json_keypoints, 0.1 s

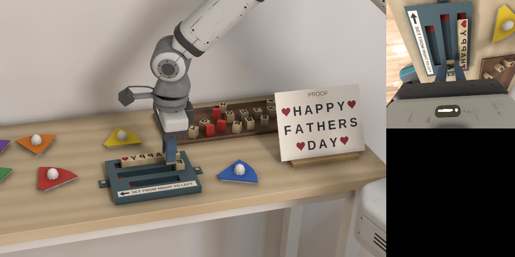R 487 409 60, 12 -3 -99, 97 -23 13, 19. Base. Camera -492 886 743, 76 -41 -50, -47 -88 1
{"arm": {"points": [472.4, 412.3, 178.6, 468.5, 413.3, 57.1, 505.8, 404.4, 62.0]}, "base": [0.0, 0.0, 0.000]}

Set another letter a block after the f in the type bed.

{"arm": {"points": [472.9, 412.1, 165.4, 478.3, 410.9, 45.2, 497.6, 406.3, 47.7]}, "base": [-0.1, 0.0, 0.000]}
